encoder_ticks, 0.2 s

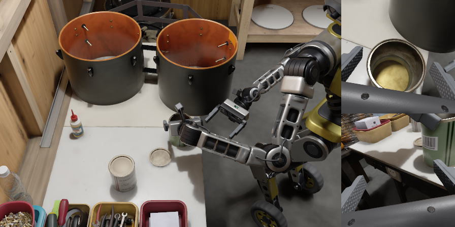R joints 35 -19 -91 65 -100 7 -46, 226 384 60, -4 98 -17, 100 4 0, 110. L joints -30 43 53 96 -81 80 -65, 328 500 109, 66 -46 -59, -58 -82 0, 110. Torso joints 360. Camera -286 1159 1164, 47 -47 -75, -70 -71 0
2446,1829,1017,2786,911,2127,1529,110,1709,2537,2647,3143,1131,2960,1310,110,360

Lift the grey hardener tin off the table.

2446,1828,1017,2786,912,2127,1529,110,1694,2562,2705,3150,1145,2983,1357,110,360
